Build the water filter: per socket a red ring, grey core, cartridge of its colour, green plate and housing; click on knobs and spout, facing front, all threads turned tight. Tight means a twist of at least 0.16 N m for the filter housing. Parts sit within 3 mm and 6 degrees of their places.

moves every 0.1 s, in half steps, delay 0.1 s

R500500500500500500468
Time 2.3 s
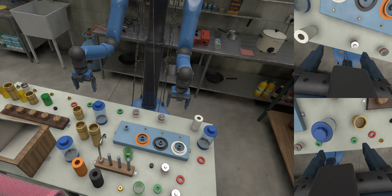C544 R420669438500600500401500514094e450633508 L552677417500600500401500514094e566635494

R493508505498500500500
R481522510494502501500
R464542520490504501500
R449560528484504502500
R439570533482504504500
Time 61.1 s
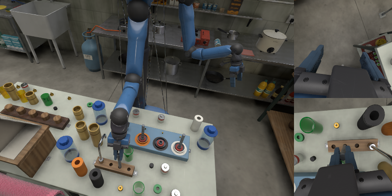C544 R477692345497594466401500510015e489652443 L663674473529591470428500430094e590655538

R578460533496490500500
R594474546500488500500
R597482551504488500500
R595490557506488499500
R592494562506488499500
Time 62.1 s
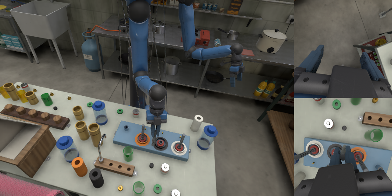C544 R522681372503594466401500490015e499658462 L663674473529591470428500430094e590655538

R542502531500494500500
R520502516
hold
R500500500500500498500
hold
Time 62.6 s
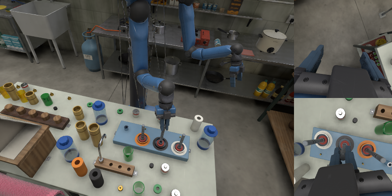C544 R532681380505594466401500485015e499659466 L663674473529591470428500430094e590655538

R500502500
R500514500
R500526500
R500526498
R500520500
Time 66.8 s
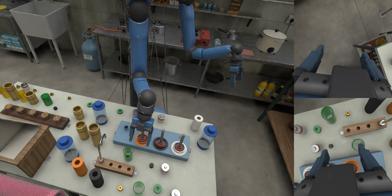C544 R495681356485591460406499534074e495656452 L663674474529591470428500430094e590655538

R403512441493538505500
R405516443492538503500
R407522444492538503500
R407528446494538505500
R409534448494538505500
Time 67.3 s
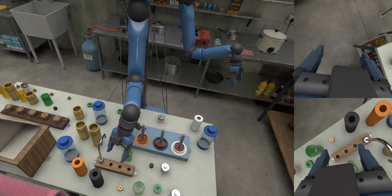C544 R471685341470588463422500562074e492652441 L663674473529591470428500430094e590655538

R416538449495536507500
R424540454495532507500
R442534466494526505500
R461524478496518502500
R482510488
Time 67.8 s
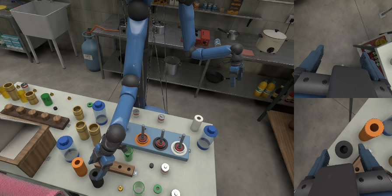C544 R450695329456585471445500583074e486642425 L663674473529591470428500430094e590655538

hold
hold
hold
R500500500
R500502500
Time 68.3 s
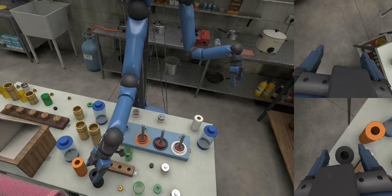C544 R448696327454584472448500585074e485640423 L663675474529591470428500430094e590655538

hold
hold
R500500500
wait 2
R500520500
R500544502
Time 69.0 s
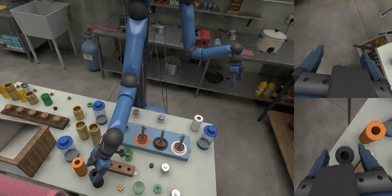C544 R448696327454584472447500585074e485640423 L663674473529591470428500430094e590655538

R500556502
R500556500
R500546500
R500532500
R500514500
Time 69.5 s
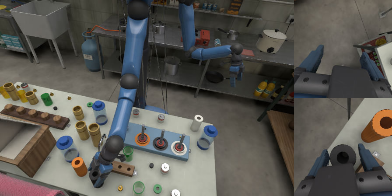C544 R448711328454584472448500585074e485637419 L663674473529591470428500430094e590655538

R500502500500502500500
hold
hold
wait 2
R500500502500500500460
R500500502500500500460
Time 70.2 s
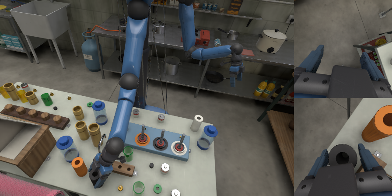C544 R448712327454584472448500586074e485636419 L663674473529591470428500430094e590655538

R500500500500500500460
hold
hold
R500500500500500500460
R500498500500500500490
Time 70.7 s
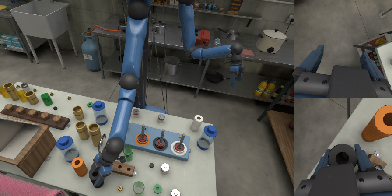C544 R448712327454584472448500586055e485636419 L663674473529591470428500430094e590655538

R500500502500500500490
R500500500500500500490
hold
hold
hold
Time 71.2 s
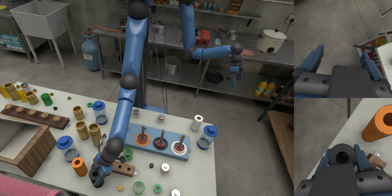C544 R448712327454584472448500586054e485636419 L663674473529591470428500430094e590655538

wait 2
R502480502
R507458505500498500500
R524440513500488500500
R543430525500478500500
R558426536500472500500
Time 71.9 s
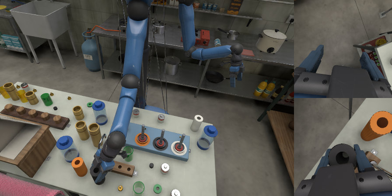C544 R453700330457585468441500581054e487644428 L663674473529591470428500430094e590655538

R565426539500468502500
R571430540500466502500
R573434542500466500500
R577438543500466500500
R580444545500466500500
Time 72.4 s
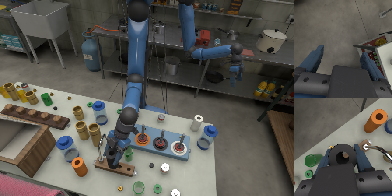C544 R470683341467584457421500561054e492652442 L663675473529591470428500430094e590655538

R582450549500466500500
R586454550500466500500
R589460552500466500500
R591464552500468500500
R591468554500468500500
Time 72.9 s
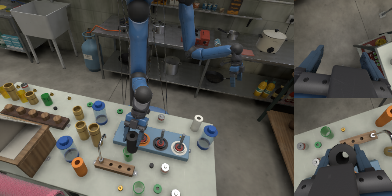C544 R494671355482584449406500533054e495656455 L663674473529591470428500430094e590655538

R593472556502466500500
R593476556502466500500
R593478556500466500500
R591480554500466498500
R586482550500468498500
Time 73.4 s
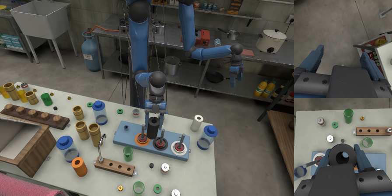C544 R521663371500584446400500499054e498659465 L663675473529591470428500430094e590655538

R571486542500476500500
R550492528500484500500
R528496515502490500500
hold
hold
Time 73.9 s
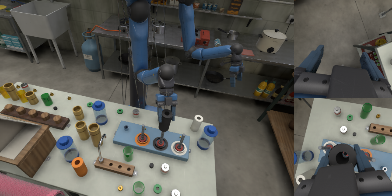C544 R533661379508585447401500485054e499659467 L663675473529591470428500430094e590655538

hold
R500514500498500498500
R500530500
R500540500498500498500
R500546502
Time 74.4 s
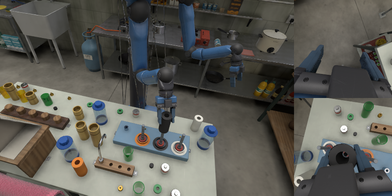C544 R533666378509584446401500485054e498659469 L663675473529591470428500430094e590655538

R498560502
R500574500
R500584500
R500586502
R498574502
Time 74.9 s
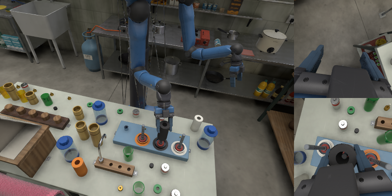C544 R533688378509584446401501485054e493660479 L663674473529591470428500430094e590655538

R498556502
R500534502
R500522502
R500518500
R498518500
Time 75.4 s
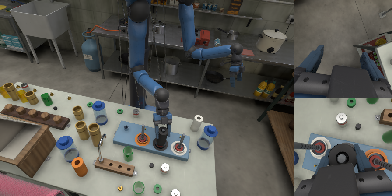C544 R533698378509584446401501485054e492660481 L663674473529591470428500430094e590655538

R498510500
R500502502
R500500502
hold
R500500500500500500514
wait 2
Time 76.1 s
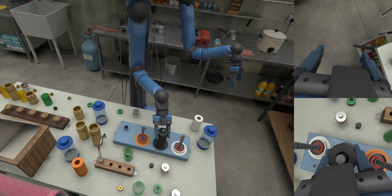C544 R533699378509584446401501485054e492660481 L663674473529591470428500430094e590655538

hold
hold
hold
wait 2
R500478500
R500454500
